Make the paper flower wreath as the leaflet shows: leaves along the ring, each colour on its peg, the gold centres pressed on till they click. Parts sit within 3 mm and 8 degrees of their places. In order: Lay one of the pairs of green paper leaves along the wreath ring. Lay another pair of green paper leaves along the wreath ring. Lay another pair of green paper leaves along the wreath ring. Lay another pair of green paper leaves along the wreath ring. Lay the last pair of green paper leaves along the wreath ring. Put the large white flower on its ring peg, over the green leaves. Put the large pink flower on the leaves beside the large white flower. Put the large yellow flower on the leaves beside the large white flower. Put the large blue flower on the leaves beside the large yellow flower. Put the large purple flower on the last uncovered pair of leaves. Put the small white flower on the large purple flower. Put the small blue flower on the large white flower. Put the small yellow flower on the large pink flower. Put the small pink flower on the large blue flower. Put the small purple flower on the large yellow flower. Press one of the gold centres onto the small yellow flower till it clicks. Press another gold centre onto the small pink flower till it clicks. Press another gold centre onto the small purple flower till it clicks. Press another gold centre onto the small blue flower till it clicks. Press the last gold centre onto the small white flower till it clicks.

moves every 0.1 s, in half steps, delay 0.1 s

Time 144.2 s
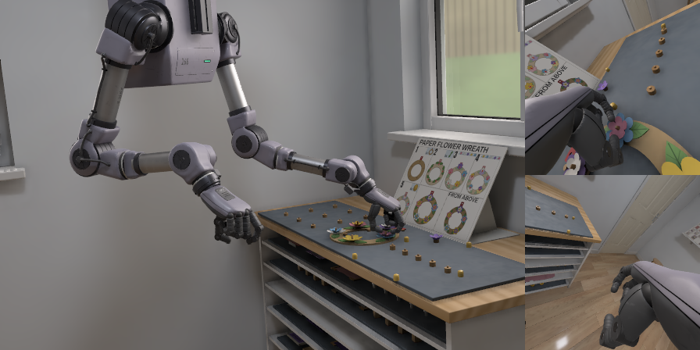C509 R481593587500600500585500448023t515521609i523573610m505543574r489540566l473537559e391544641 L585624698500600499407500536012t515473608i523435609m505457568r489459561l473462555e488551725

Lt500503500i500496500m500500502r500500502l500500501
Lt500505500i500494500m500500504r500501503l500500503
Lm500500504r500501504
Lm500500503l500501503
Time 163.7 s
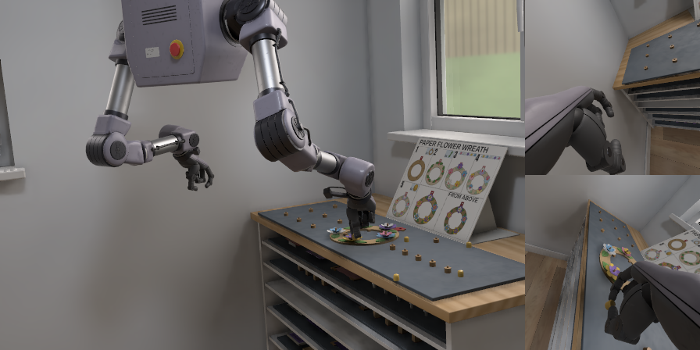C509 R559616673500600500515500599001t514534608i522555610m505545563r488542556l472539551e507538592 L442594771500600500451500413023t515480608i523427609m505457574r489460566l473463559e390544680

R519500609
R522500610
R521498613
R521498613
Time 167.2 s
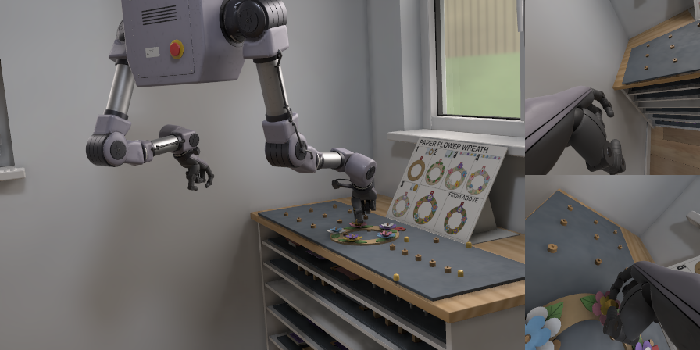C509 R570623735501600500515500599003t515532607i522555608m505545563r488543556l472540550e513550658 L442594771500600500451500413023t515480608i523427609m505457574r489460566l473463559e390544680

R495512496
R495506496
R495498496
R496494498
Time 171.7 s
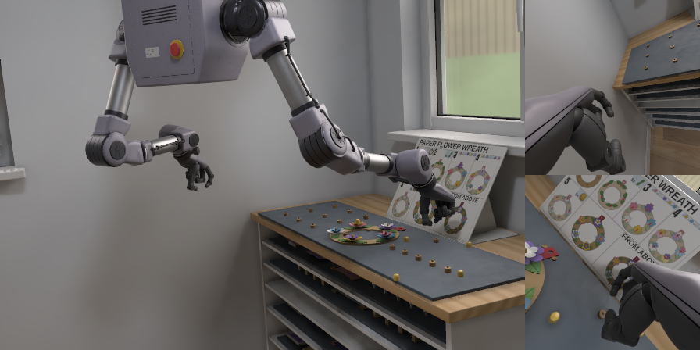C509 R620616680499600500582500558012t516527608i523565609m505544574r489540566l473537559e537543621 L442594771500600500451500413023t515480608i523427609m505457574r489460566l473463559e390544680

R566510430499530498500
R556520440499526498500
R535524461499518498500
R521522476499510498500
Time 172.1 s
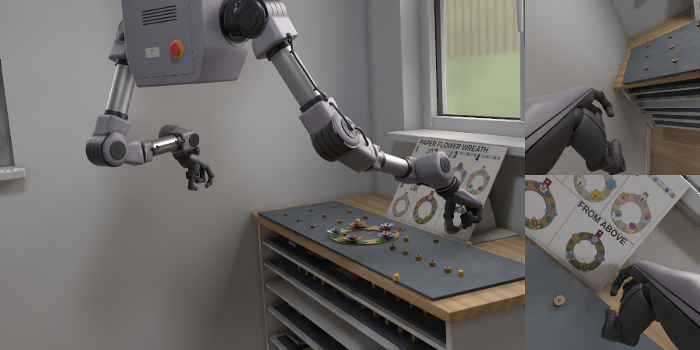C509 R633619666500600500592500540012t516527608i523565609m505544574r489540566l473537559e543541623 L442594771500600500451500413023t515480608i523427609m505457574r489460566l473463559e390544680

R508514491500504500500
hold
hold
hold
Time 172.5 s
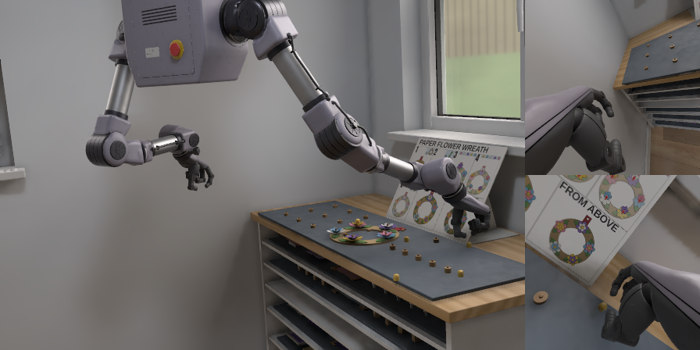C509 R635621664500600501593500537012t516527608i523565609m505544574r489540566l473537559e544541624 L442594771500600500451500413023t515480608i523427609m505457574r489460566l473463559e390544680

R502512503
R506522506497500499500
R504526507
R502524503
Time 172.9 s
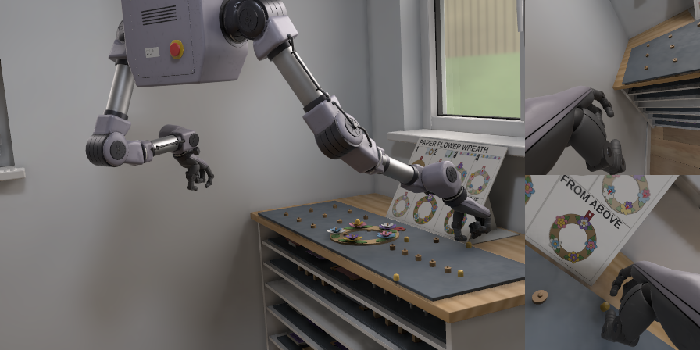C509 R636625665500600500593500537012t516527608i523565609m505544574r489540566l473537559e545541629 L442594771500600500451500413023t515480608i523427609m505457574r489460566l473463559e390544680

R500518500
R499510498
hold
hold
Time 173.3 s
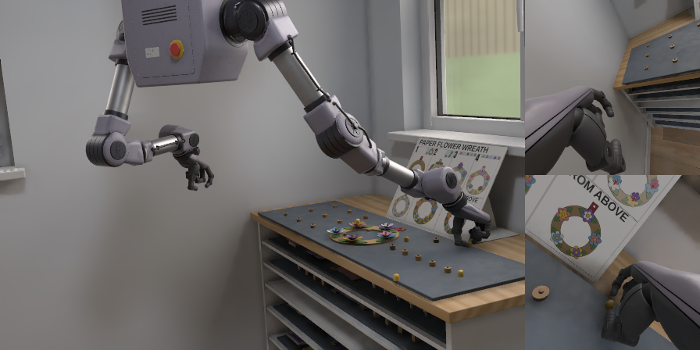C509 R636627665500600499593500537012t516527608i523565609m505544574r489540566l473537559e546541632 L442594771500600500451500413023t515480608i523427609m505457574r489460566l473463559e390544680

Rt500502500i500499500
Rt500506500i500495500
Rt500505500
Ri500495500
Rt500502500i500495500
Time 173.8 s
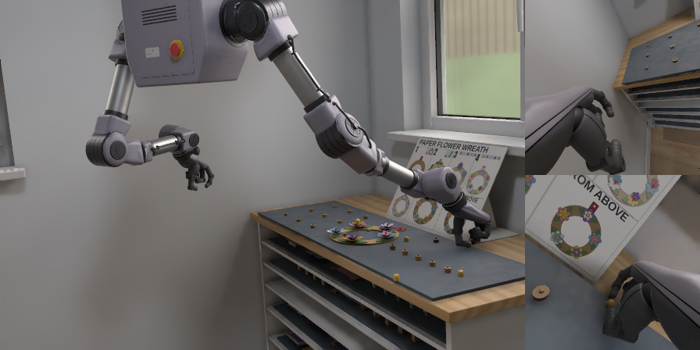C509 R636627665500600499593500537005t516532608i522560609m505544574r489540566l473537559e546541632 L442594771500600500451500413023t515480608i523427609m505457574r489460566l473463559e390544680

Ri500495500
Rt500499500i500499500
Rt501502499i500497498
Rt501508496i499493495m500500497r500500497l500500498
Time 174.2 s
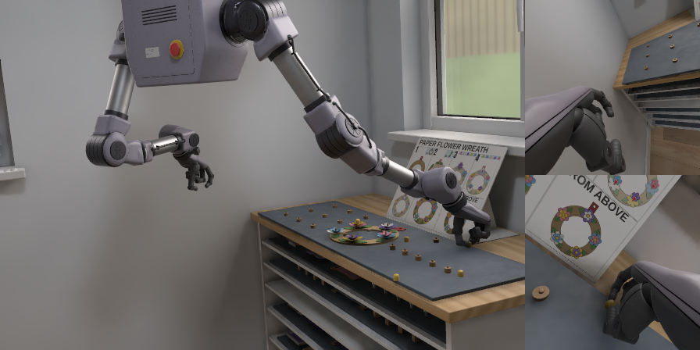C509 R636627665500600499593500537003t516532608i522557609m505544574r489540566l473537559e546541632 L442594771500600500451500413023t515480608i523427609m505457574r489460566l473463559e390544680

Rt501512494i499490493
Rt501511495i499491495m500500497r500500497l500500497
Rt502511495i499489494m500500497r500500497
Rt502511496m500500497l500500498
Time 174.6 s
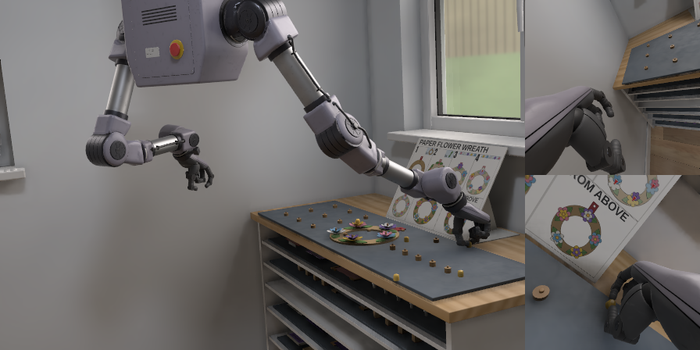C509 R636627665500600499593500537001t515534607i522557609m505544570r489540562l473537556e546541632 L442594771500600500451500413023t515480608i523427609m505457574r489460566l473463559e390544680

Ri499488494m500500497r500500497l500500498
Rm500500497r500501497l500500498
R500498500
R500484500t503512495m500500497r500501498l500501498
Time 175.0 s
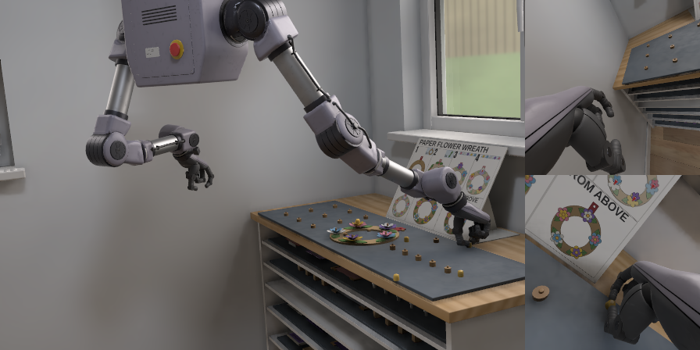C509 R636627665500600499593500537001t515534608i522556610m505544566r488541558l473537554e546541631 L442594771500600500451500413023t515480608i523427609m505457574r489460566l473463559e390544680

R497466502
R483450510
R464444521i499488492m500501498r500501499l500501499
R440462537
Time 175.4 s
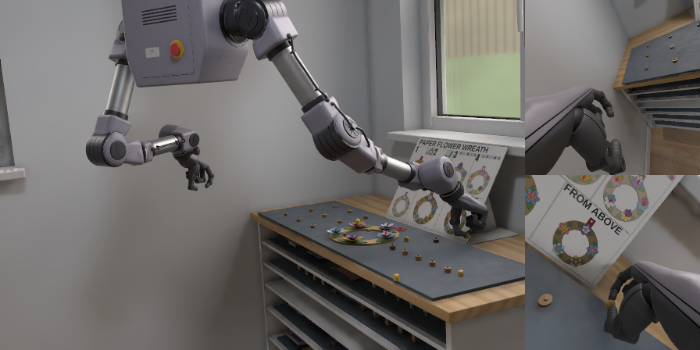C509 R632618667501600499593500537001t515534608i522556610m505544564r488542557l473538552e542542622 L442594771500600500451500413023t515480608i523427609m505457574r489460566l473463559e390544680

R425488546
R414500552l500501499
R413502553
R413502553
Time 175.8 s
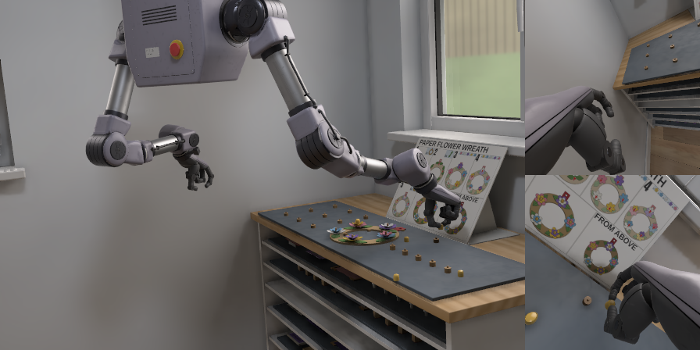C509 R615616677501600499593500537001t515534608i522556610m505545562r488543556l472540551e529547621 L442594771500600500451500413023t515480608i523427609m505457574r489460566l473463559e390544680

R411502554
R411500554
R413502553
R420504550
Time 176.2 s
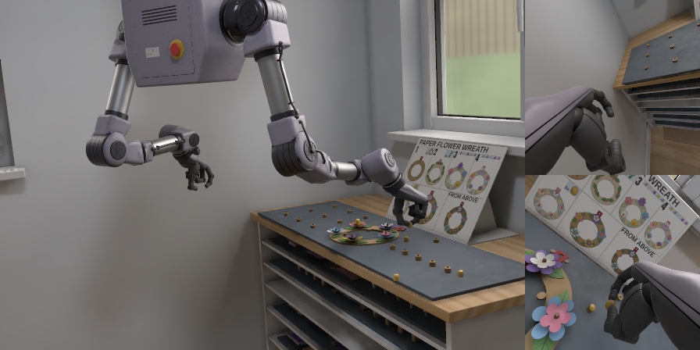C509 R595616689501600499593500537001t515534608i522556610m505545562r488543556l472540551e513551627 L442594771500600500451500413023t515480608i523427609m505457574r489460566l473463559e390544680

R434506542
R454508529
R472510516
R488512507
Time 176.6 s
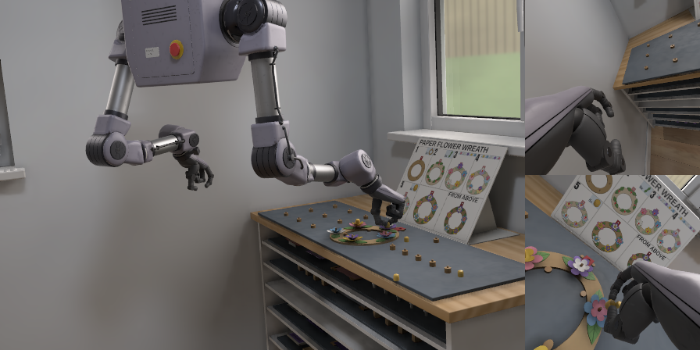C509 R585617695500600499593500537001t515534608i522556610m505545562r488543556l472540551e504552632 L442594771500600500451500413023t515480608i523427609m505457574r489460566l473463559e390544680

R497514502
R500510500
R500504500
hold
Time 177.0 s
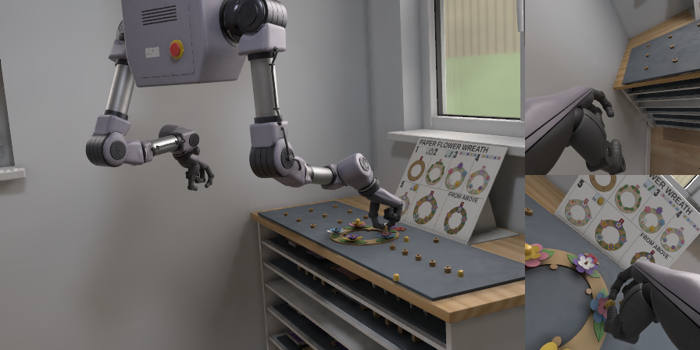C509 R584619696500600499593500537001t515534608i522556610m505545562r488543556l472540551e504553633 L442594771500600500451500413023t515480608i523427609m505457574r489460566l473463559e390544680

hold
R502502499
R502504499
R500508500
R500508500
R500510500
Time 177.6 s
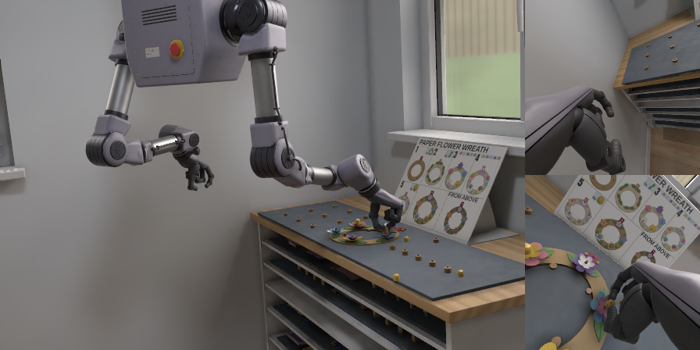C509 R584621696500600499593500537001t515534608i522556610m505545562r488543556l472540551e504553633 L442594771500600500451500413023t515480608i523427609m505457574r489460566l473463559e390544680

R500510500
hold
hold
hold
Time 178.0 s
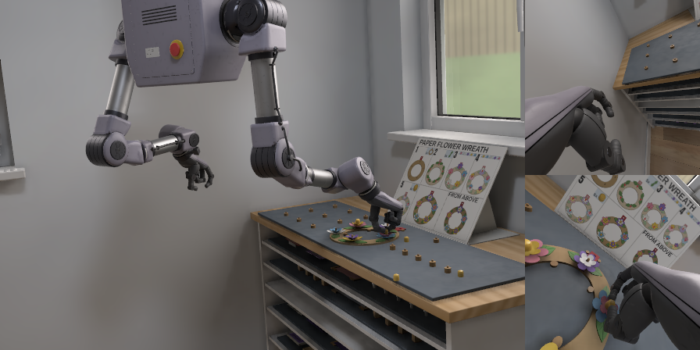C509 R584622696500600499593500537001t515534608i522556610m505545562r488543556l472540551e504553633 L442594771500600500451500413023t515480608i523427609m505457574r489460566l473463559e390544680

R500508500
R500514500
R499518498
R499520498
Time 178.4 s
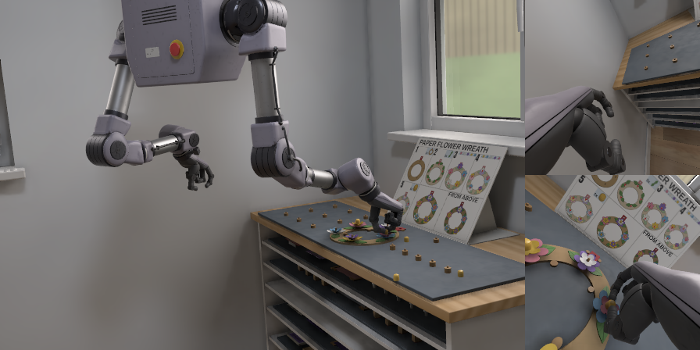C509 R585623696501600500593499537002t515533607i522555608m505545562r488543556l472540551e504553634 L442594771500600500451500413023t515480608i523427609m505457574r489460566l473463559e390544680

hold
hold
Rt502513495i499490495
R496510498
R496504498
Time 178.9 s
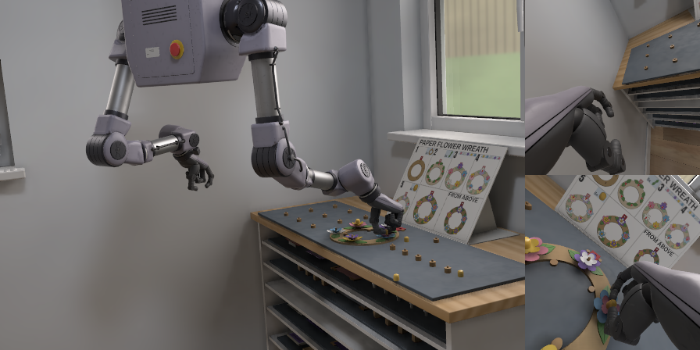C509 R585624696501600500593499537003t514532607i522555608m505545562r488543556l472540551e505553634 L442594771500600500451500413023t515480608i523427609m505457574r489460566l473463559e390544680

R496496498501500502500
R496492498
R499492498
R500494500t503511495i499488492
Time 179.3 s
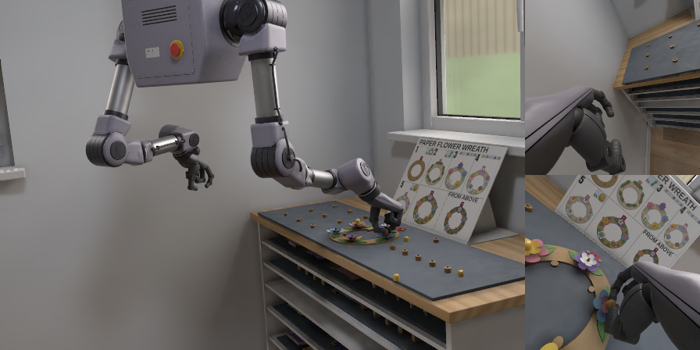C509 R584622696500600500593500537002t514534607i522556610m505545562r488543556l472540551e504553633 L442594771500600500451500413023t515480608i523427609m505457574r489460566l473463559e390544680

hold
hold
R499500498
R499502498t502508497i499490494
Rt501503499i500497498
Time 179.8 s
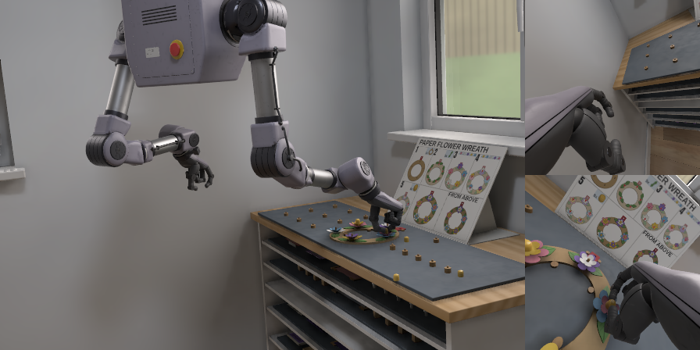C509 R584622696500600500593500537002t515534608i522556610m505545562r488543556l472540551e504553633 L442594771500600500451500413023t515480608i523427609m505457574r489460566l473463559e390544680

R499502498t500499500i500501500
hold
Rt500499500i500501500
hold
Rt500497500i500503500
Rt501495500i501507500m500499503r500499503l500499502
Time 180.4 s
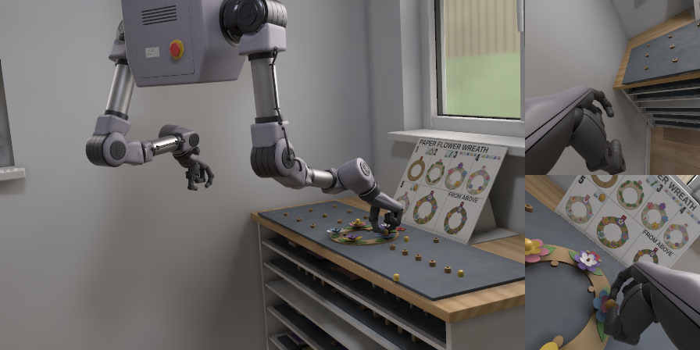C509 R584622696500600500593500537005t514532608i522558610m505545562r488543556l472540551e504553633 L442594771500600500451500413023t515480608i523427609m505457574r489460566l473463559e390544680

Ri501507499m500499506r500499505l500499504
Rt500499500i500503499m500500507r500499505l500499504
Rt500501500m500500506r500499505l500499505
Ri500499500m500500505r500499505l500499504
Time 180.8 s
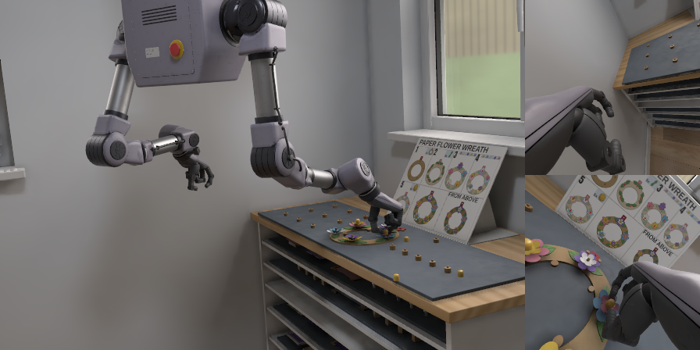C509 R584623696500600500593500537011t515528608i523565609m505544569r488541561l473539555e504553633 L442594771500600500451500413023t515480608i523427609m505457574r489460566l473463559e390544680

Rm500500504l500499503
Rl500500502
hold
R500496500
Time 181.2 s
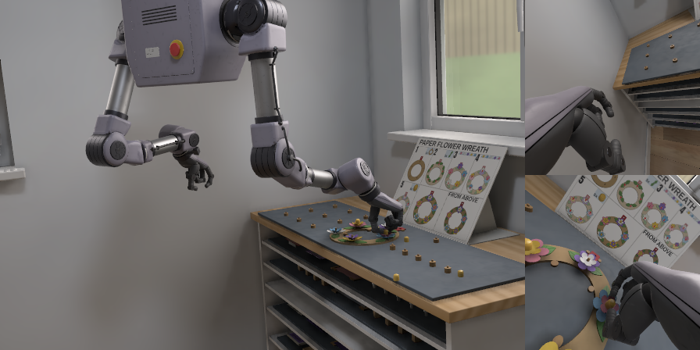C509 R584623696500600500593500537010t515529608i522564609m505544574r489540566l473538559e504553633 L442594771500600500451500413023t515480608i523427609m505457574r489460566l473463559e390544680

R500482500
R502466496500502500500t500498500i500502500
R507468480500504500500
R513480458500506500500
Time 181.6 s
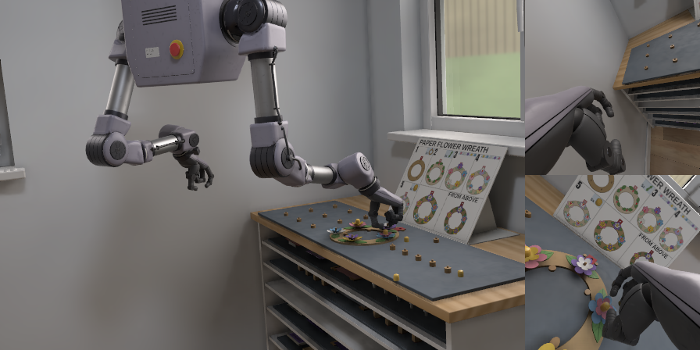C509 R585617694500600500593500536012t515528608i523565609m505544574r489540566l473538559e504552630 L442594771500600500451500413023t515480608i523427609m505457574r489460566l473463559e390544680

R519490433500510500500
R525498419500514500500
R528500408500516500500
R528500403500516500500
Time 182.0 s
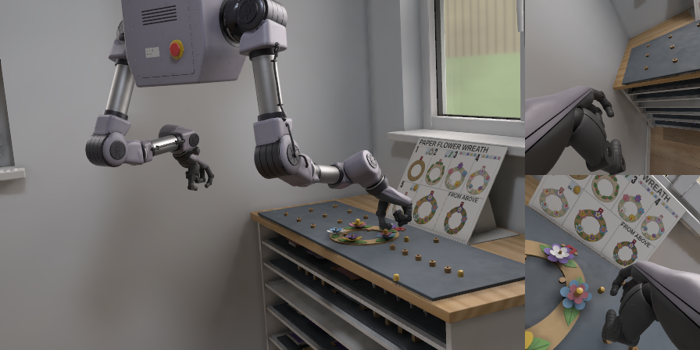C509 R590616678500600501596500527013t515527608i523566609m505544574r489540566l473538559e508549616 L442594771500600500451500413023t515480608i523427609m505457574r489460566l473463559e390544680

R528500401498518501500
R529500402498518501500
R529500405499516498500
R528500401499516498500
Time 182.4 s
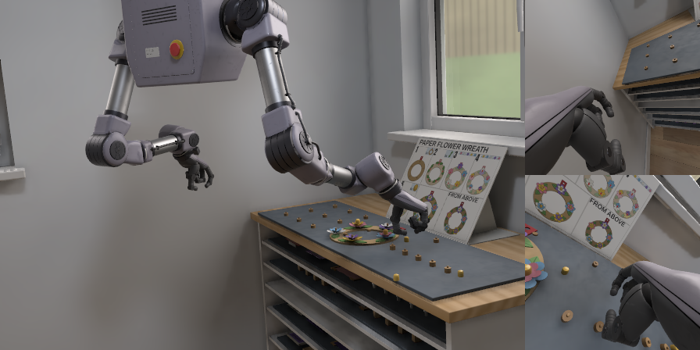C509 R596616656500600500599500514013t515527608i523566609m505544574r489540566l473538559e515542599 L442594771500600500451500413023t515480608i523427609m505457574r489460566l473463559e390544680

R528502401500516500500
R530500400500516500500
R529500402500516500500
R528500403500518500500
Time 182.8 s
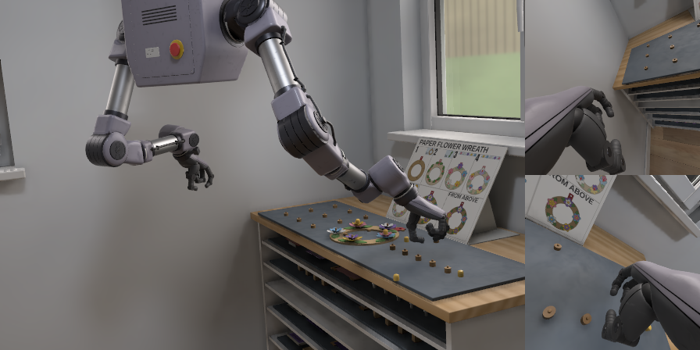C509 R602616635500600500600500502013t515527608i523566609m505544574r489540566l473538559e523531586 L442594771500600500451500413023t515480608i523427609m505457574r489460566l473463559e390544680

R528500401500518500500
R529502402499516498500
R525510412497514499500
R522520425498512501500
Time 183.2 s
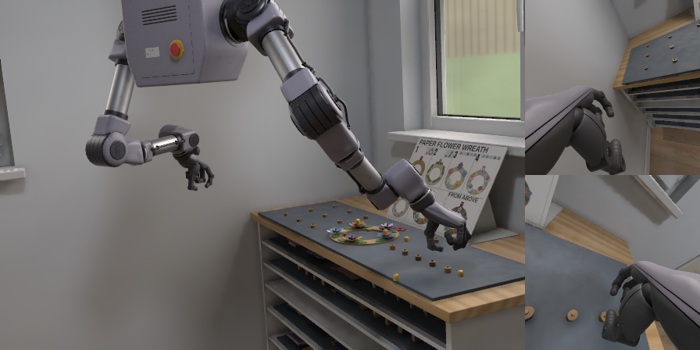C509 R609617615500600500600500490013t515527608i523566609m505544574r489540566l473538559e529522579 L442594771500600500451500413023t515480608i523427609m505457574r489460566l473463559e390544680

R514524448500510500500
R508522470
R502512487
hold
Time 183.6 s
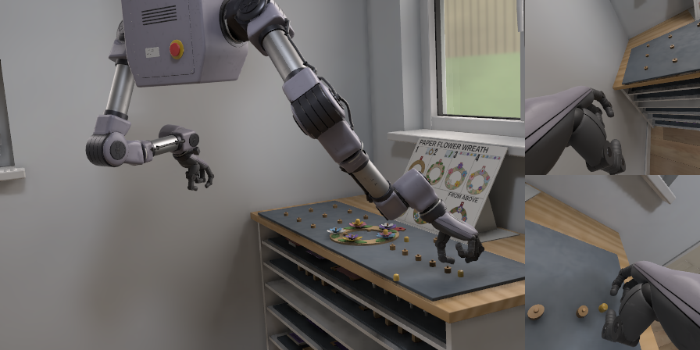C509 R611621607500600500599500486013t515527608i523566609m505544574r489540566l473538559e529523580 L442594771500600500451500413023t515480608i523427609m505457574r489460566l473463559e390544680

R502500499500502500500
hold
hold
R501512502
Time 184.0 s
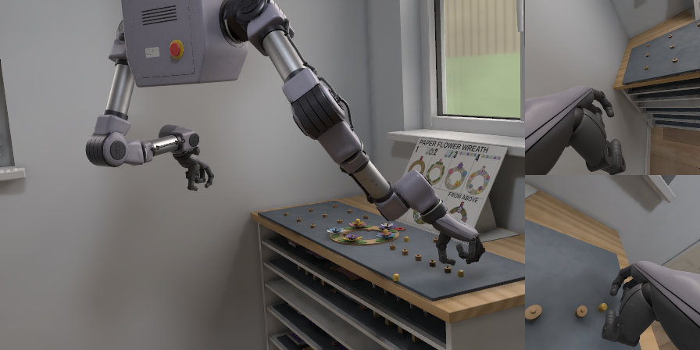C509 R611621607500600500599500485013t515527608i523566609m505544574r489540566l473538559e529523580 L442594771500600500451500413023t515480608i523427609m505457574r489460566l473463559e390544680

R504522502
R502528503
R501524502
R500516500
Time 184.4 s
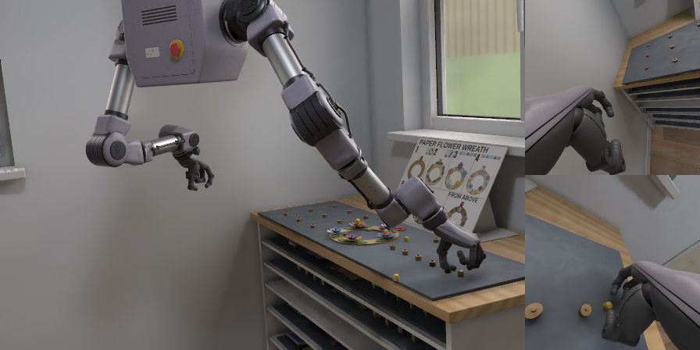C509 R611626607500600500599500485013t515527608i523566609m505544574r489540566l473538559e528528585 L442594771500600500451500413023t515480608i523427609m505457574r489460566l473463559e390544680

R500510500
hold
hold
hold
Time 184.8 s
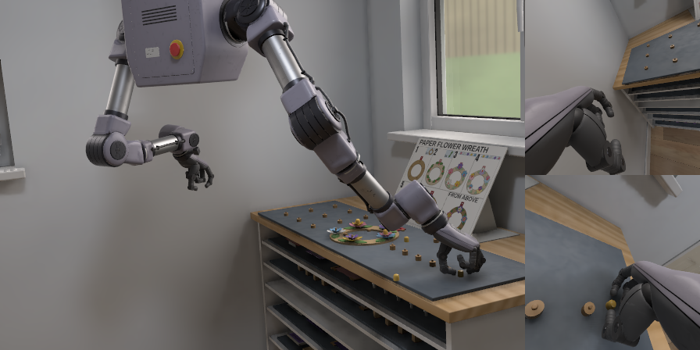C509 R611628607500600500599500485013t515527608i523566609m505544574r489540566l473538559e528529586 L442594771500600500451500413023t515480608i523427609m505457574r489460566l473463559e390544680

Rt501504500i500497500
Rt500505500i499495500
hold
Ri500495500
Rt500501500i499495500
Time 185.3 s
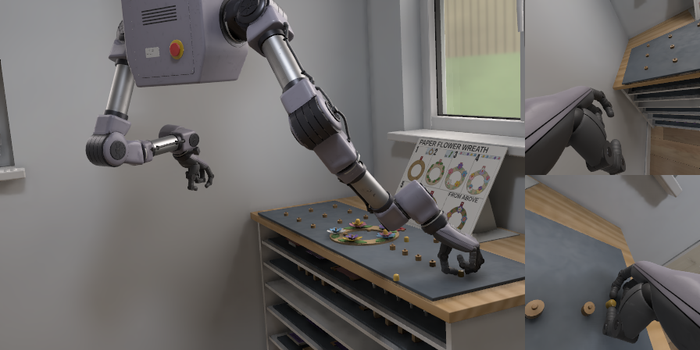C509 R611628607500600500599500485005t515532608i522561609m505544574r489540566l473538559e528529586 L442594771500600500451500413023t515480608i523427609m505457574r489460566l473463559e390544680

Rt500502500i499495500
Rt500503500i499495500
Rt501501499i500498498
Rt502506497i500494496m500500498r500500498l500500498
